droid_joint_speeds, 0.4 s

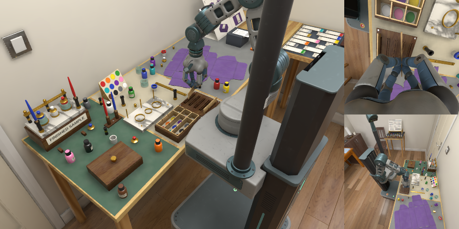R joints 91 -98 13 126 1 40 34, 368 -134 873, 1 -1 -100, 88 -47 2, 3, tips 0 -11 156, 11 0 156, 0 11 156, -11 0 156. Torso joints 569. Base. Camera -266 662 1595, 53 -53 -67, -73 -68 -3

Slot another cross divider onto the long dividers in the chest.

[-0.13, -0.21, -0.18, 0.13, 0.04, 0.01, -0.39, 1.00, 0.000, 0.000, 0.000, 0.000, 0.000, 0.000, 0.000, 0.000, 0.000, 0.000, 0.000, 0.000, 0.000, 0.000, 0.000, 0.000]
